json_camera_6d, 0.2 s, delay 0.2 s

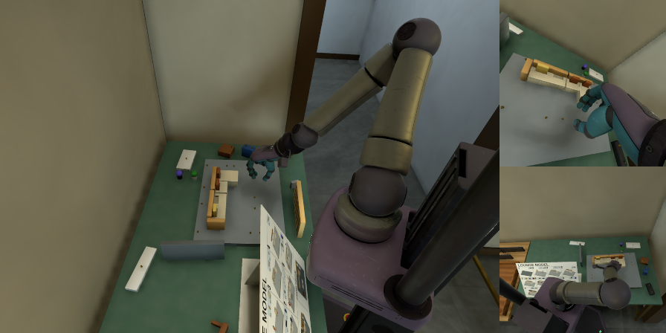R 34 32 1074, -7 72 69, -92 -32 24, 22, tips 15 28 124, 24 65 125, 7 65 126, -10 40 66, -21 39 59. Base. Camera 889, 4 -73 -68
{"arm": {"position": [0.034, 0.032, 1.074], "rotation": [-0.389, 0.616, -0.685, -0.918, -0.318, 0.237], "gripper": 0.022, "thumb": [0.015, 0.028, 0.124], "index": [0.024, 0.065, 0.125], "middle": [0.007, 0.065, 0.126], "ring": [-0.010, 0.040, 0.066], "little": [-0.021, 0.039, 0.059]}, "base": [0.000, 0.000, 0.000]}

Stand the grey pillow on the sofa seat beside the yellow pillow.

{"arm": {"position": [0.098, 0.009, 1.102], "rotation": [-0.652, 0.499, -0.572, -0.757, -0.480, 0.444], "gripper": 0.022, "thumb": [0.015, 0.029, 0.124], "index": [0.024, 0.064, 0.125], "middle": [0.007, 0.065, 0.126], "ring": [-0.010, 0.040, 0.066], "little": [-0.021, 0.039, 0.059]}, "base": [0.000, 0.000, 0.000]}
